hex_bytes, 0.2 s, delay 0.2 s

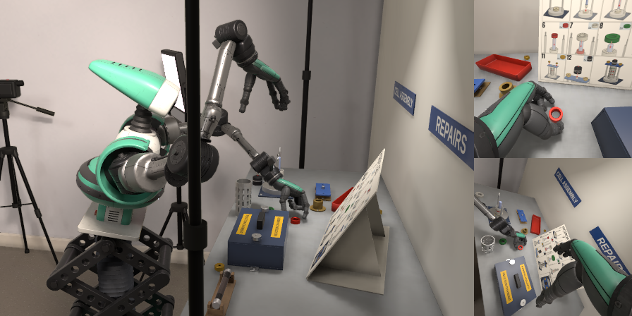R 68 206 1222, 0 100 -1, 86 0 51, 96, tips 15 -12 123, 21 106 124, 4 106 125, -13 107 122, -28 104 102. L 205 605 1410, 5 82 -57, -100 0 -9, 27, tips 15 -18 124, 15 -76 126, 6 -44 74, -10 -40 66, -22 -39 59. Base. Camera 629, 0 28 96, 100 -1 0

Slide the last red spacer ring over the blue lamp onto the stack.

8008008008008008000008008008008008008008008008008008008008008008007FA80480680E8027EECAC8007F180080181E800800800800800800800800800800800800800
